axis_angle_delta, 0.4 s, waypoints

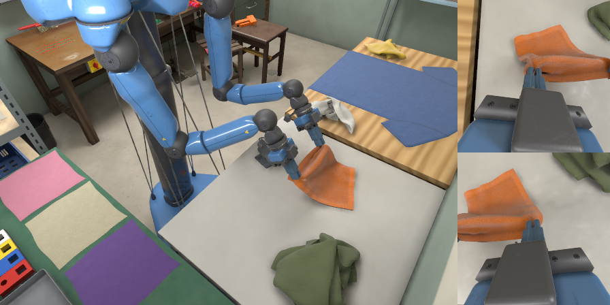R 544 23 254, 58 3 -82, 6 -100 0, 4. L 539 220 251, 70 -17 -70, -23 -97 0, 4. Base. Camera 780 -615 1047, -44 53 -72, 79 61 -3

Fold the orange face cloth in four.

right position: 1.9 0.0 4.4; rotation: 0.16 -0.98 -0.11 2.7; gripper: 0.0
left position: 2.2 0.0 4.4; rotation: 0.01 -0.20 0.98 5.3; gripper: 0.2
base: 0.0 0.0 0.0
